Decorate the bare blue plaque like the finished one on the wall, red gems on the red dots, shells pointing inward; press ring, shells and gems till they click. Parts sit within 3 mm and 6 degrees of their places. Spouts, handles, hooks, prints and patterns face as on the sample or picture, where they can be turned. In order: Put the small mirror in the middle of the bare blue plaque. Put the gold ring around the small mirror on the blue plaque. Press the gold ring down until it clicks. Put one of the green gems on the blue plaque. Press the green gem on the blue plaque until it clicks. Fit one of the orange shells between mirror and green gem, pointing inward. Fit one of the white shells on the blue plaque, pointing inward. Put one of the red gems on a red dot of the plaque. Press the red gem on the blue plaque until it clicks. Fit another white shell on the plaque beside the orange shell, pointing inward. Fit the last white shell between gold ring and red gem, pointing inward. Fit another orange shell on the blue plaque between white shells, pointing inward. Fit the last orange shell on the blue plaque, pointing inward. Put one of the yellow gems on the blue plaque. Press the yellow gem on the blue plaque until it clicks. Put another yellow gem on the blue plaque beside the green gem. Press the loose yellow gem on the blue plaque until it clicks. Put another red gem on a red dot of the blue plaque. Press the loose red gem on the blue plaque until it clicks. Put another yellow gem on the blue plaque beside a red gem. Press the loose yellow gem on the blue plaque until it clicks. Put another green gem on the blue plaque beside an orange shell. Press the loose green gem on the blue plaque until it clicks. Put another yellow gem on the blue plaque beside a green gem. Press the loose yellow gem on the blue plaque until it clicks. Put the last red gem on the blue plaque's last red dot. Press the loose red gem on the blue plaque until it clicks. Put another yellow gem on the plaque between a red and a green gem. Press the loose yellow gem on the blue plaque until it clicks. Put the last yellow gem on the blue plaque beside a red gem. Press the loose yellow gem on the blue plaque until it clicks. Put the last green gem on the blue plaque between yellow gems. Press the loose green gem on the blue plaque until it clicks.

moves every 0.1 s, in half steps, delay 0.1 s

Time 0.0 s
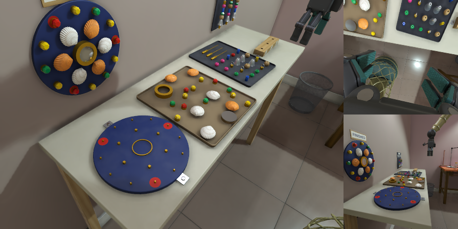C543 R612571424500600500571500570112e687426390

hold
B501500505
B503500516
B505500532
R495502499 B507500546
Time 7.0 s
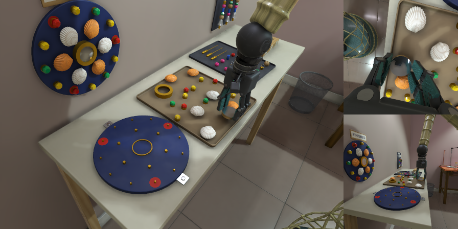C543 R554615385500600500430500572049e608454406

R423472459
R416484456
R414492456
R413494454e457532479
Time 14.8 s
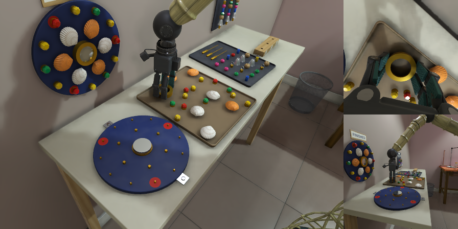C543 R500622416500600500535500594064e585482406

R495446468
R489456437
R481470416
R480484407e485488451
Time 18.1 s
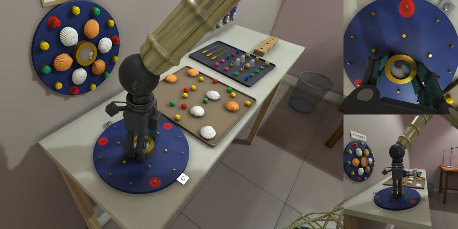C543 R486623350500600500535500594064e570483364

hold
hold
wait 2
R502514499
R502494499
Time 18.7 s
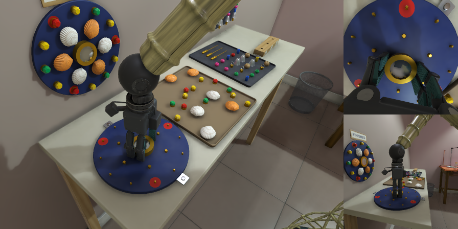C543 R486623350500600500535500594064e570484364

R502490499
hold
hold
R500504500
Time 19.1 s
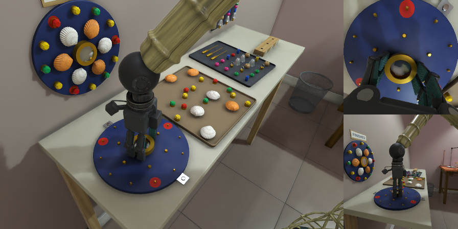C543 R486622350500600500535500594064e571482364

hold
hold
R500498500
hold
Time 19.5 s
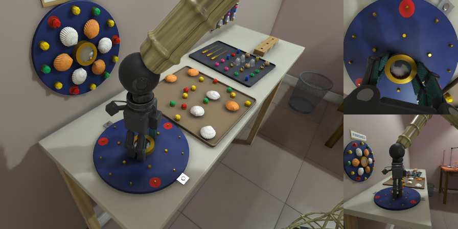C543 R486622350500600500535500594064e571482364

hold
R500502500
R500504500500500500510
R500504500500500500507
hold
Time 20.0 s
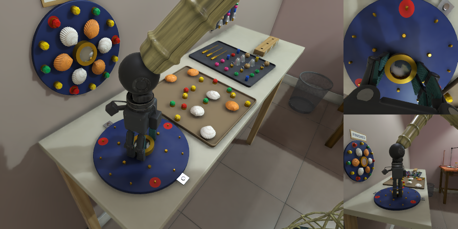C543 R486622350500600500535500594064e571482364

hold
R502496499
R502478499
R500462500
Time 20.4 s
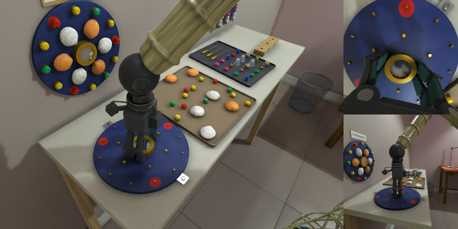C543 R486622350500600500535500594071e571482364

R500470500
R500488500
hold
hold
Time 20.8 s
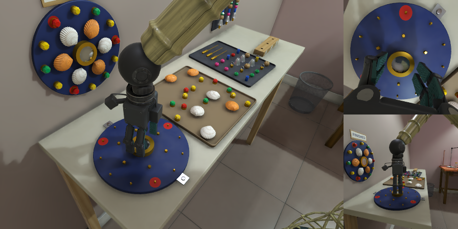C543 R486617350500600500535500594071e573479364

R502500499500500500460
R502500499500500500460
R500500500500500500460
R500500500500500500472
